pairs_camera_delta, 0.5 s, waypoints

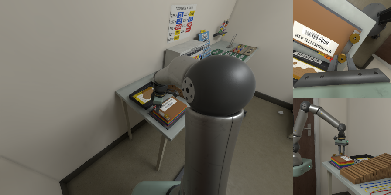R 70 70 685, 0 74 67, -23 65 -73, 26. Base. Head 0 42. Camera 588, 0 -74 -67

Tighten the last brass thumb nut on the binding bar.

position x=+0 y=+0 z=-1 rotation rx=+0.0 ry=+27.5 rz=+24.8 grip=-26 | base forward=+0 left=+0 turn_left=+0.0
